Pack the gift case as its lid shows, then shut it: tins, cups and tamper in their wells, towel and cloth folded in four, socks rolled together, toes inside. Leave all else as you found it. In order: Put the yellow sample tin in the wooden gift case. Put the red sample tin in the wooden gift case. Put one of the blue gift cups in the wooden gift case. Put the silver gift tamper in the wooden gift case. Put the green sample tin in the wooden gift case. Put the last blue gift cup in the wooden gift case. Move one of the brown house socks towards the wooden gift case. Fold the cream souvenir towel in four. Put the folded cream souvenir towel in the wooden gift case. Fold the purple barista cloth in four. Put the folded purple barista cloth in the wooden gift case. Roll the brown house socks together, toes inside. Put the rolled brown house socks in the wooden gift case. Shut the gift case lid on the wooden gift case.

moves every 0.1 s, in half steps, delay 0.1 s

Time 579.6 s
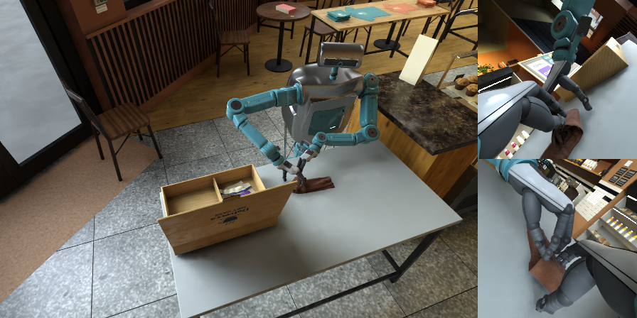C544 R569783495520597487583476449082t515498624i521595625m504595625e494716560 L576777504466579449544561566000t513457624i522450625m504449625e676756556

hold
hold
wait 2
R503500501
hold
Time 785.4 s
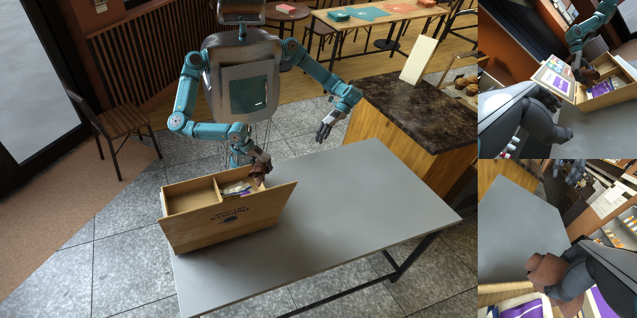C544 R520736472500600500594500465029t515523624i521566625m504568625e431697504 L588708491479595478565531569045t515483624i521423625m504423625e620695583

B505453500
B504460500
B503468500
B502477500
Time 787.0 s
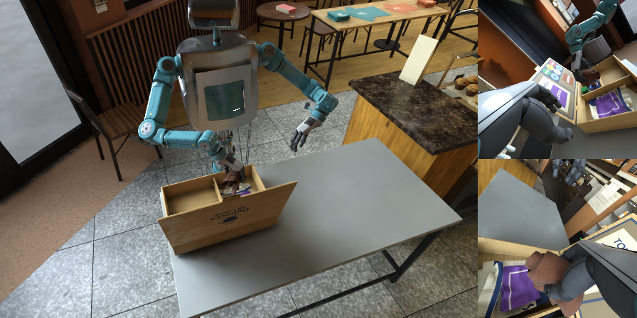C544 R494736460500600500594500465029t515523624i521566625m504568625e405697493 L562708480479595478565531569045t515483624i521423625m504423625e593695571

R463508509500520500500
R446512511500528500500
R439514514500532500500
R436516513500534500500
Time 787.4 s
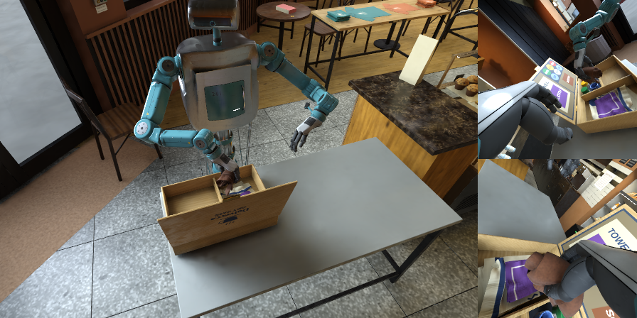C544 R487738462500600500588500453029t515523624i521566625m504568625e397699496 L562708480479595478565531569045t515483624i521423625m504423625e593695571

R434518514500536500500
R434516514500536500500
R434516514501534502500
R434518514501534502500
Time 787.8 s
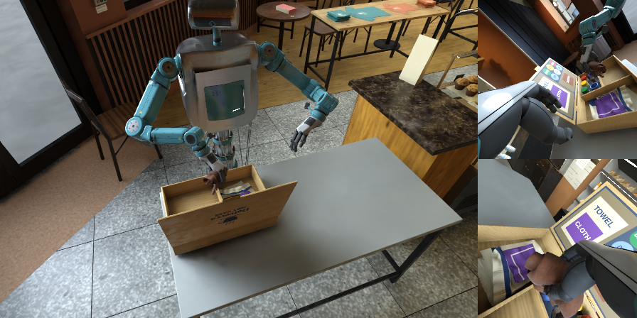C544 R473741465501600499573499431029t515523624i521566625m504568625e385701503 L562708480478595478565531569045t515483624i521423625m504423625e593695571

R437526515500534500500
R442536517500536500500
R449552519501536502500
R456564518501534502500
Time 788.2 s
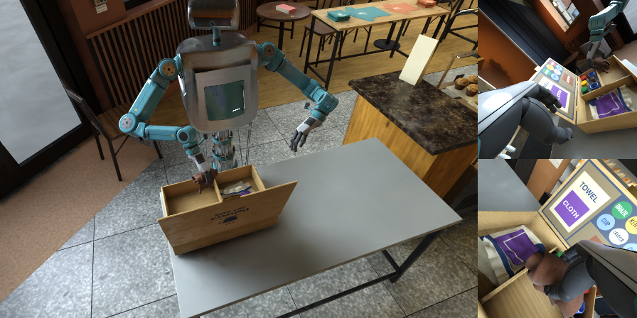C544 R461746468500600500555499417029t515523624i521566625m504568625e376702512 L562708480479595478565531569045t515483624i521423625m504423625e593695571

R466566516500526500500
R477560512500520500500
R486554508
R495548504500504500500e504510509
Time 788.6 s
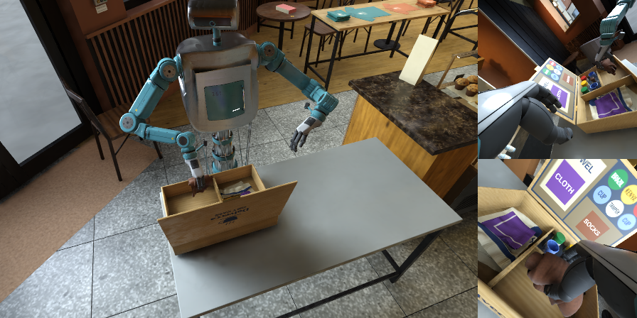C544 R452760472500600500534500406029t515523624i521566625m504568625e374706520 L562708480479595478565531569045t515483624i521423625m504423625e593695571

R500544500
R501540497
R502536495
R503532492
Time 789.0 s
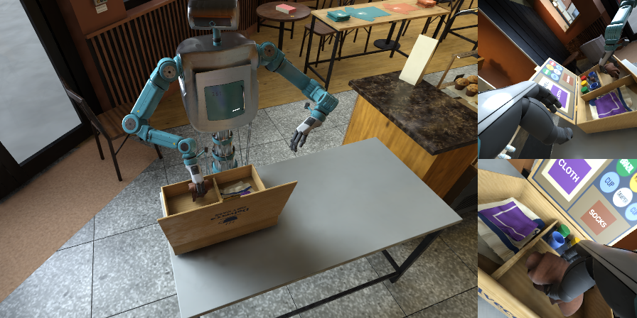C544 R451769472500600500532500405029t515523624i521566625m504568625e375709522 L562708480479595478565531569045t515483624i521423625m504423625e593695571

R504528490
R505526487
R505524485
R505522487
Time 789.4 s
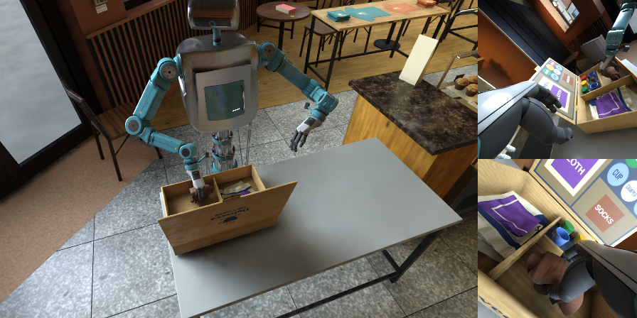C544 R452776470500600500532500405029t515523624i521566625m504568625e378711522 L562708480479595478565531569045t515483624i521423625m504423625e593695571

R505520487
R506518489
R506516489
R504514490
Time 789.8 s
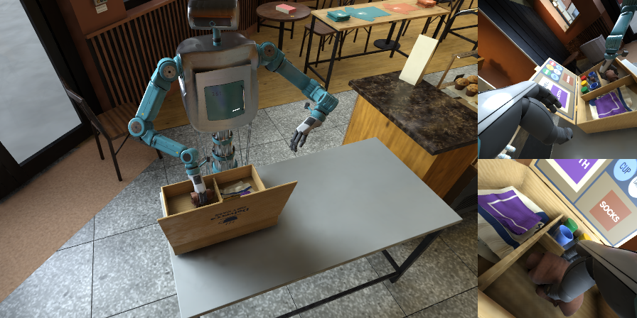C544 R453780467500600500532500405029t515523624i521566625m504568625e381713521 L562708480479595478565531569045t515483624i521423625m504423625e593695571

R503512492
R502508495
hold
hold
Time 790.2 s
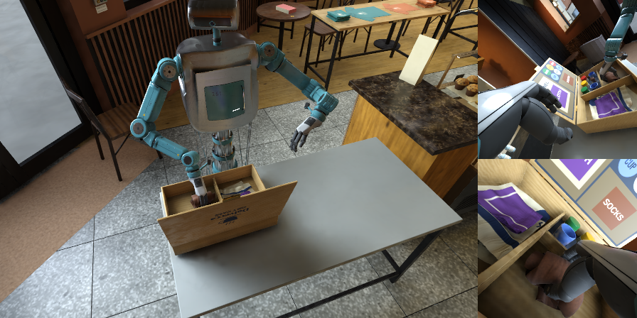C544 R454783465500600500532500405029t515523624i521566625m504568625e383714521 L562708480479595478565531569045t515483624i521423625m504423625e593695571

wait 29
R505502502t500501500i501500500m500501500
R512502504t500498500i501504500m500503500
R515502505t500497500i500507500m500505500
R515500505t500496500i500507500m500505500
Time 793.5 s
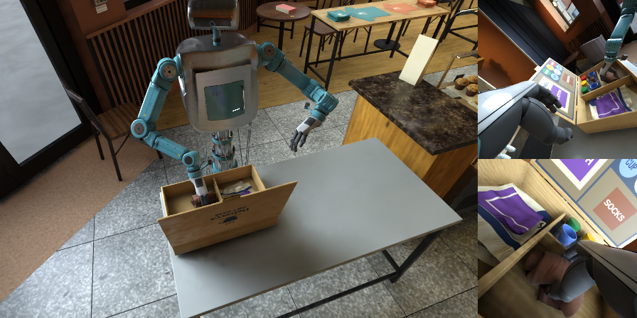C544 R455784465500600500532500405029t515523624i521566625m504569625e384715521 L562708480479595478565531569045t515483624i521423625m504423625e593695571

R512500504
R512500504
R513500505
R513500505
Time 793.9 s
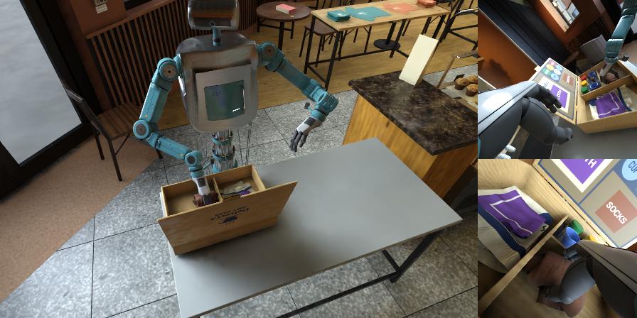C544 R458784466500600500532500405040t515519624i521574626m504575625e386716521 L562708480479595478565531569045t515483624i521423625m504423625e593695571

R512500504
R510500503
R510500503
R510500503
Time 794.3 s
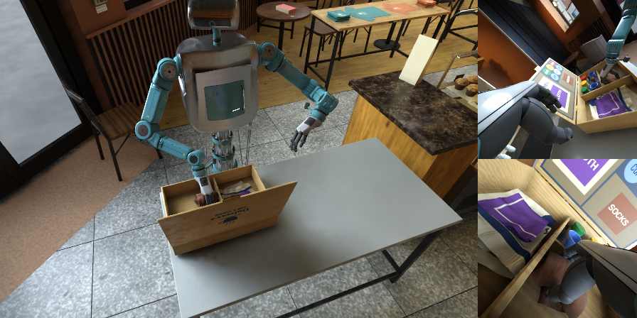C544 R460784467500600500532500405040t515519624i521574626m504575625e388717521 L562708480479595478565531569045t515483624i521423625m504423625e593695571

R505500502
hold
hold
hold
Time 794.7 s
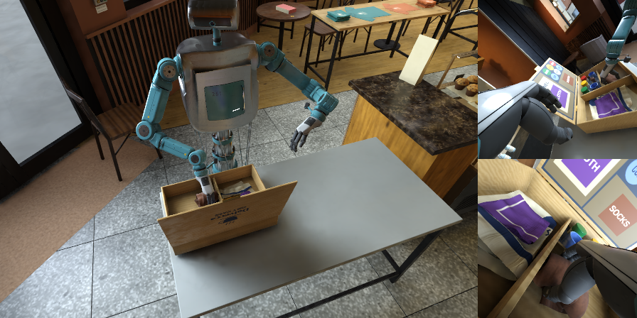C544 R462784468500600500532500405040t515519624i521574626m504575625e389718521 L562708480479595478565531569045t515483624i521423625m504423625e593695571

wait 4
R498498501503500501500t501496500i500505500m500504500
R497496503t501490500i500510500m500510500
R497496503503500501500t500485500i500515500m500515500
R496496506505500502500t500485500i500514500m500514500
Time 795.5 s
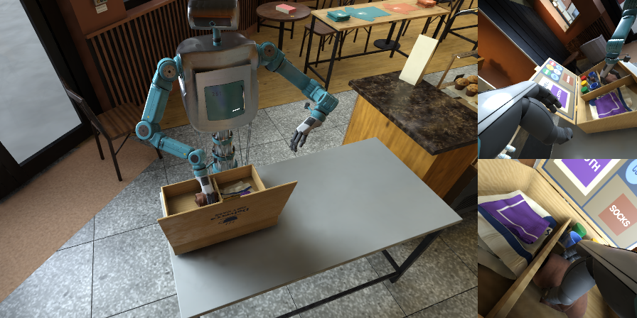C544 R461783468500600501532501405053t515513624i521581626m504581625e389717521 L562708480479595478565531569045t515483624i521423625m504423625e593695571

R498496505505500502500
R498496505505500502500
R498494505
R500494504m500501500
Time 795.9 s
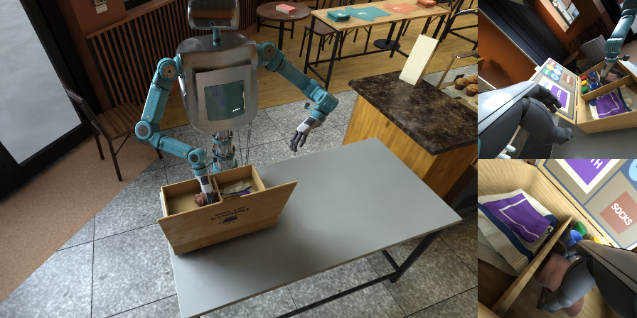C544 R461782469498600505532505405077t515500624i521593626m504593625e388717520 L562708480479595478565531569045t515483624i521423625m504423625e593695571

R500496504
R498496505
R498494505
R500492504
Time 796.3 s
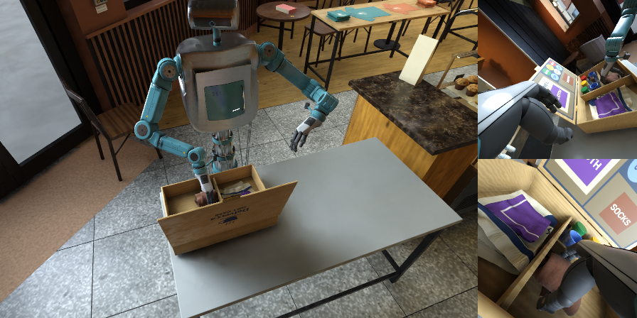C544 R460781470498600505532505405078t515500624i521593626m504593625e388716521 L562708480479595478565531569045t515483624i521423625m504423625e593695571

R499490503e493492494
R499488503
R498482501497500499500
R500474500497500497500
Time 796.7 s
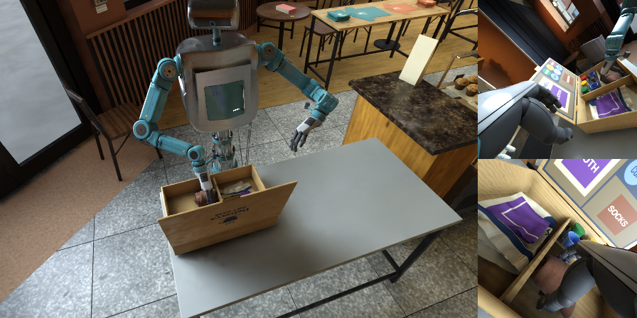C544 R460779471498600505532505405078t515500624i521593626m504593625e386715520 L562708480479595478565531569045t515483624i521423625m504423625e593695571

R500466500497500497500
R500460500496500500500
R500454500496500500500
R502446499496500500500
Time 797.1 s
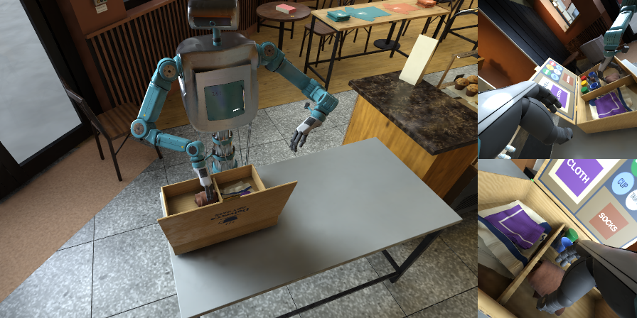C544 R460772471499600502532502405078t515500624i521593626m504593625e384714520 L562708480479595478565531569045t515483624i521423625m504423625e593695571

R501444497495500498500
R501444493
R503442490497500499500
R504446490496500500500
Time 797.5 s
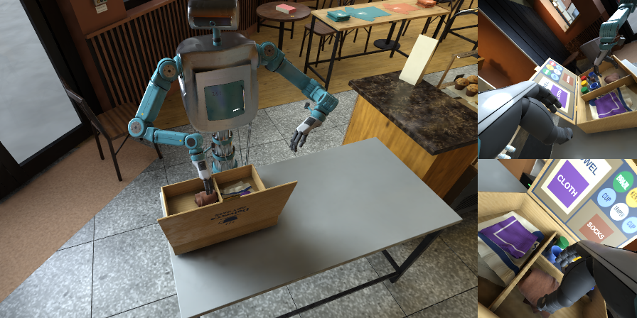C544 R460761470501600499532499405078t515500624i521593626m504593625e382712518 L562708480479595478565531569045t515483624i521423625m504423625e593695571

R501466493
Re496492491
R500500500
hold
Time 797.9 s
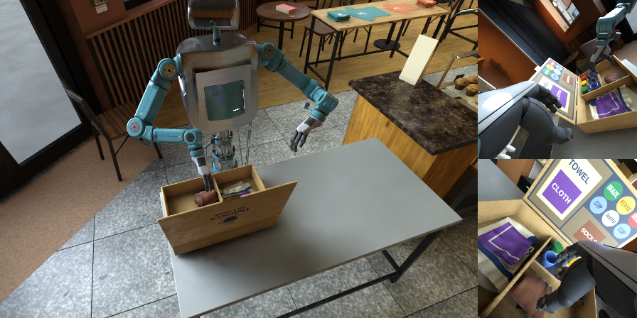C544 R461753469501600497532497405078t515500624i521593626m504593625e382710515 L562708480479595478565531569045t515483624i521423625m504423625e593695571

hold
hold
hold
R500500500
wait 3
R502490495499500498500t500503500i500499500m500498500
R505476487497500499500t500509500i500493500m500492500
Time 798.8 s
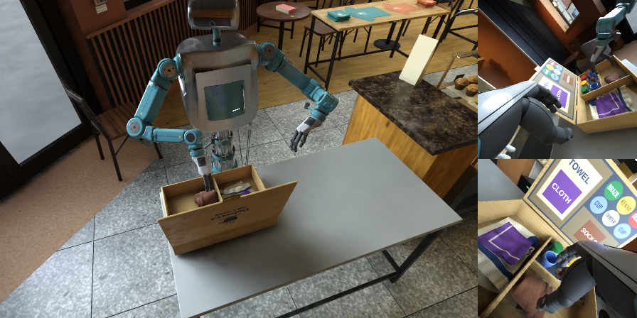C544 R461753469501600497532497405078t515500624i521593626m504593625e382710515 L562708480479595478565531569045t515483624i521423625m504423625e593695571

R512452476495500498500t500513500i500489500m500488500
R518434465492500497500t500513500i500489500m500488500
R519422457492500497500t500512500i500489500m500488500
R521418457492500497500t500501500i500499500m500499500
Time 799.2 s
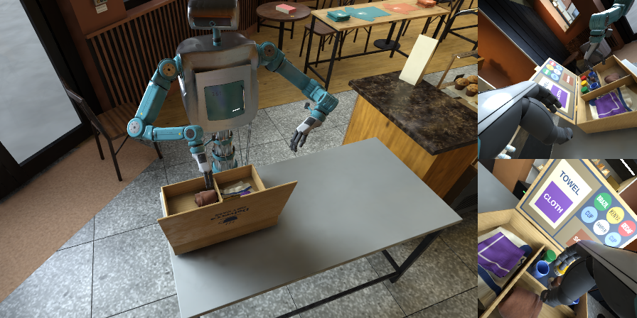C544 R464742462503600492532492406052t515513624i521581626m504581625e384708511 L562708480479595478565531569045t515483624i521423625m504423625e593695571

R521416457490500497500t500505500i500497500m500499500
R521416457490500497500t500501500i500496500m500497500
R520416455492500497500t500503500e530470457
R520416455492500497500t500503500m500498500e530466457
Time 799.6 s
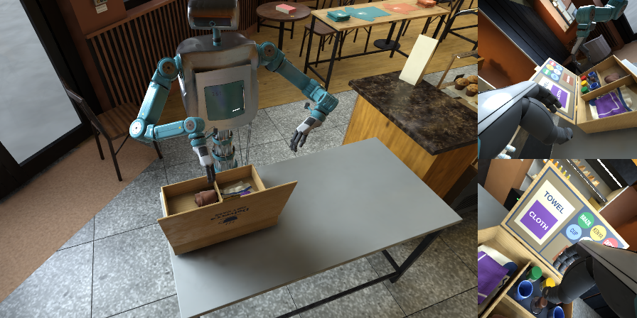C544 R468723453505599486532485406043t515518624i521576626m504576625e390704503 L562708480479595478565531569045t515483624i521423625m504423625e593695571

R521416457490500497500t500501500m500499500
R521416457490500497500
R522418454490500497500
R523422450492500497500
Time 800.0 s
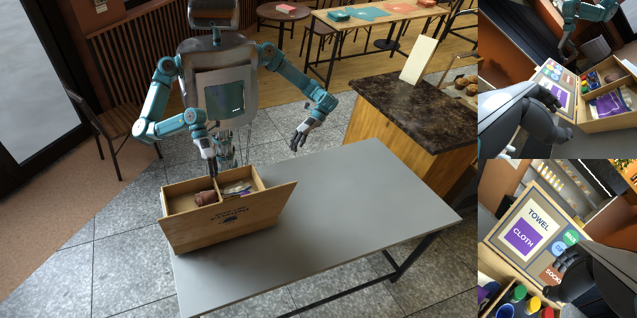C544 R472708444507598480532479407040t515519624i521574626m504575625e397697495 L562708480479595478565531569045t515483624i521423625m504423625e593695571

R526430442492500497500
R527434435492500497500
R528438432493500499500
R528440432493500499500
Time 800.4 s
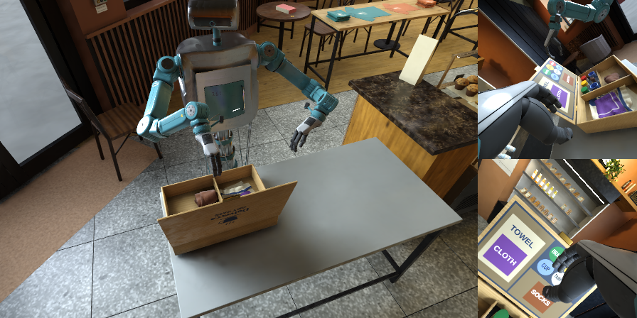C544 R478690430509596475531473409040t515519624i521574626m504574625e406689488 L562708480479595478565531569045t515483624i521423625m504423625e593695571

R528440432492500497500
R528440432492500497500
R528444432492500497500
R528450432
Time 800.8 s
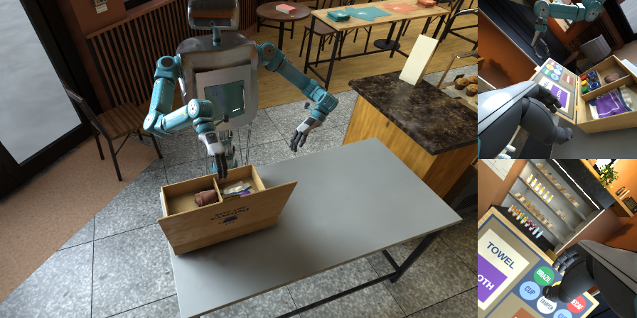C544 R485677415510595471531469410040t515519624i521574626m504574625e417679483 L562708480479595478565531569045t515483624i521423625m504423625e593695571

R524468438495500498500
R522486443
R518500445
R519508447
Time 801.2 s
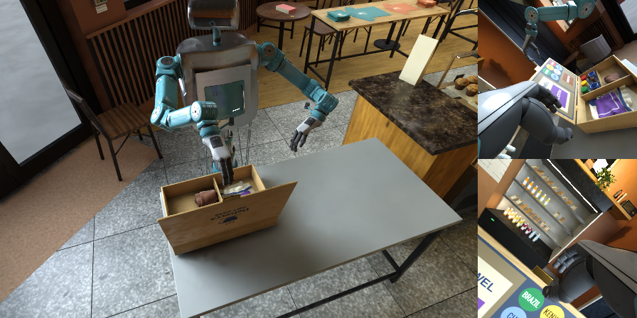C544 R490671402511594469531467411040t515519624i521574626m504574625e427669481 L562708480479595478565531569045t515483624i521423625m504423625e593695571

R519512451
R517512456
R510508468
R507506480
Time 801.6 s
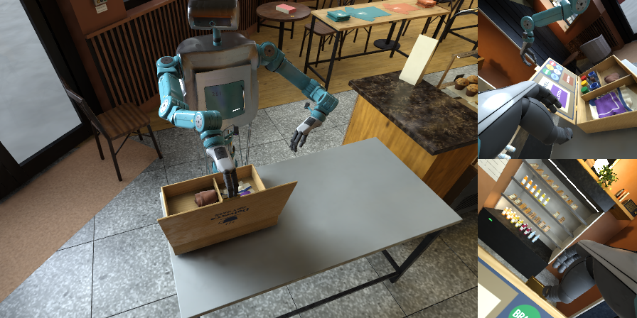C544 R494673392511594468531467411040t515519624i521574626m504574625e436661482 L562708480479595478565531569045t515483624i521423625m504423625e593695571

R503504490
R500502496
hold
hold
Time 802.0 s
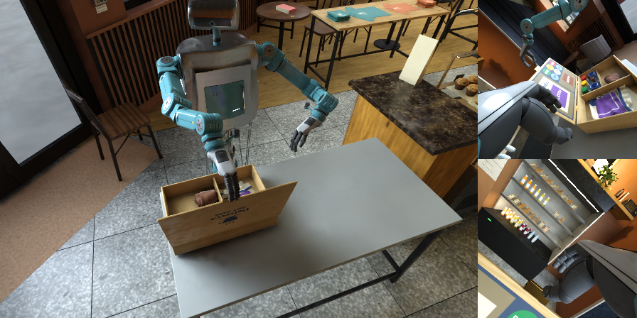C544 R494674390511594468530466411040t515519624i521574626m504574625e439659482 L562708480479595478565531569045t515483624i521423625m504423625e593695571

R499510503t500502500i500496500m500498500
R497520503i500497500m500499500
R497528503t500506499i500495499m500498500
R498528505t500503500i500499500m500497500
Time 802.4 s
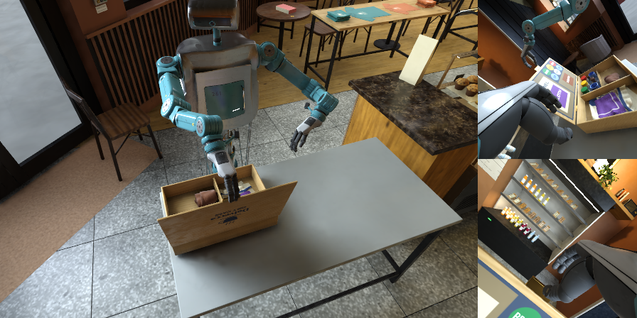C544 R494676390511594468530466411037t515520624i521572626m504573625e438661482 L562708480479595478565531569045t515483624i521423625m504423625e593695571

R499528509t500503500i500497500m500499500
R499526507t500500501i500501500m500499500
R498526505t500502500i500498500m500499500
R498522505t500499500i500501500e487514499
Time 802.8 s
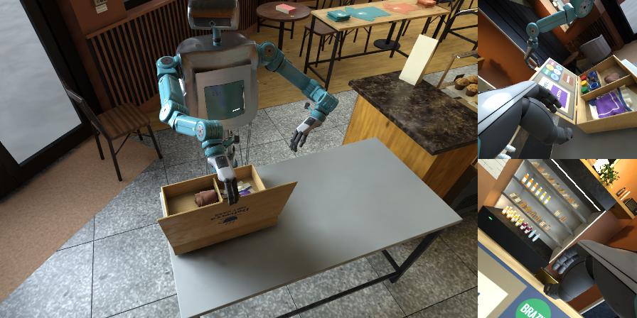C544 R493682392511594468530466411032t515523624i521569625m504571625e436666482 L562708480479595478565531569045t515483624i521423625m504423625e593695571

R498516505
R499512503t500499500
R501508502
R500504500
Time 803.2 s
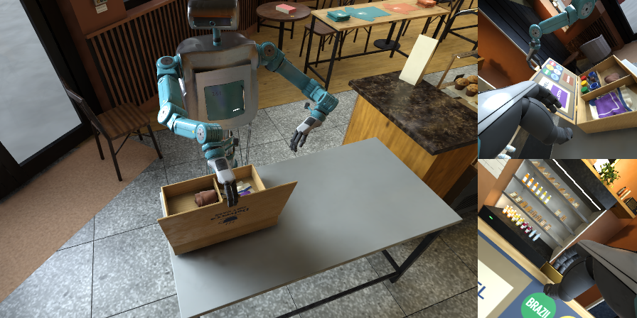C544 R493685393511594468530466411032t515523624i521570625m504570625e434669482 L562708480479595478565531569045t515483624i521423625m504423625e593695571

hold
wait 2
Rt500505500i500495500m500495500
hold
Rt500505500i500494500m500495500
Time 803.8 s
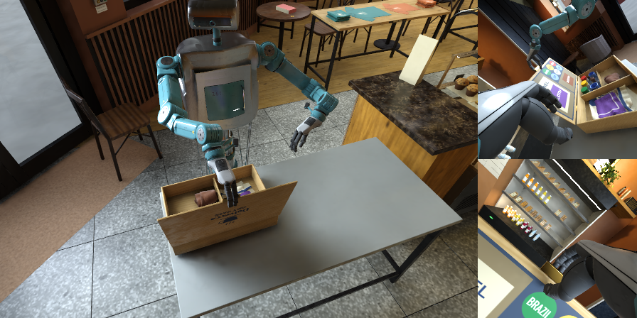C544 R493686393511594468530466411030t515524624i521569626m504569625e434669482 L562708480479595478565531569045t515483624i521423625m504423625e593695571

Rt500504500i500496500m500496500
Rt500501500i500499500m499500500
Rt500505499i500496499m500499500
Rt499500500i500499500
Rt500504499i500497499m500498500
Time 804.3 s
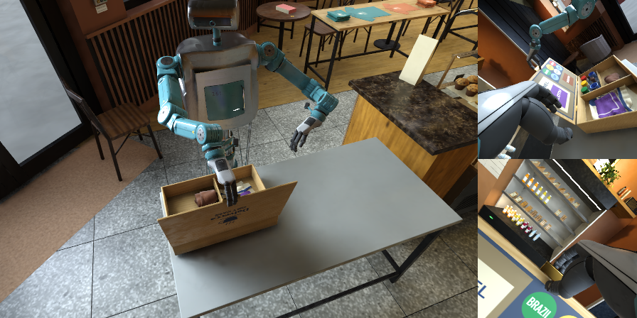C544 R493686393511594468530466411020t516529624i521563626m504564625e434669482 L562708480479595478565531569045t515483624i521423625m504423625e593695571

Rt500505498i500497499m500498499
hold
Rt500505499i500497500m500499500
Rm500499500
hold
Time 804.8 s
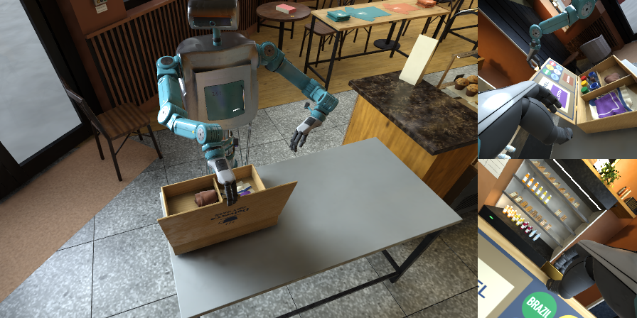C544 R493686393511594468530466411013t515532623i521559624m504562624e434669482 L562708480479595478565531569045t515483624i521423625m504423625e593695571

Rt500499501i500504501m500501501
Ri500505501m500501501
Rt500498501
hold
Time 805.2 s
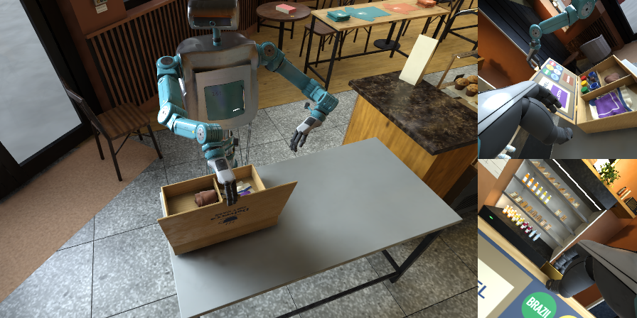C544 R493685393511594468530466411016t515531624i521561625m504562625e434669482 L562708480479595478565531569045t515483624i521423625m504423625e593695571

R500502500
Rt500501500
hold
R501500502
R498498505t500502500
R497498508
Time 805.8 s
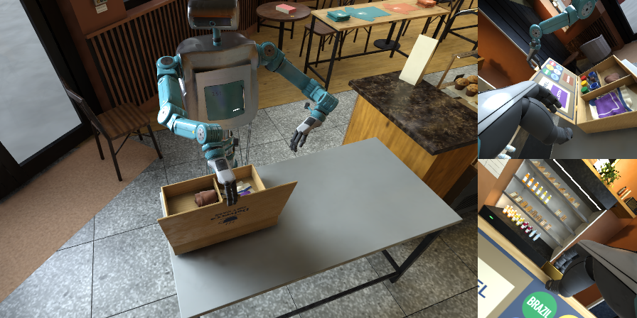C544 R493686393511594468530466411017t515530625i521562626m504563625e433670482 L562708480479595478565531569045t515483624i521423625m504423625e593695571

R496496512t500501500
R495496515
R493496516
R495496515
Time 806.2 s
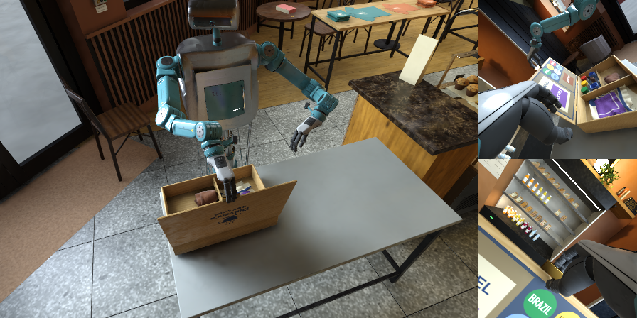C544 R492685396511594468530466411016t515532625i521563626m504563626e431672482 L562708480479595478565531569045t515483624i521423625m504423625e593695571

R495496513
R495498513
R495498513i500499499
R497498510m500499499
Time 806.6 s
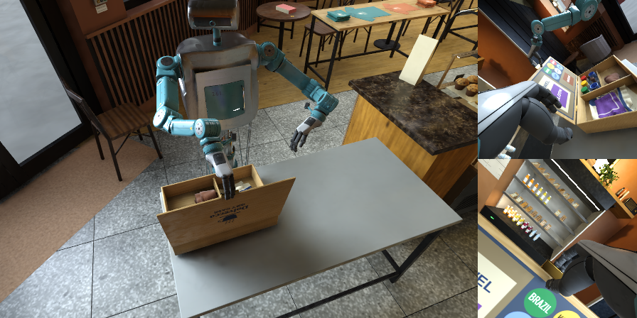C544 R491684399511594468530466411016t515532625i521563626m504563626e428674482 L562708480479595478565531569045t515483624i521423625m504423625e593695571

hold
R501500502
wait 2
B496501500
Ri499499500 B485501500
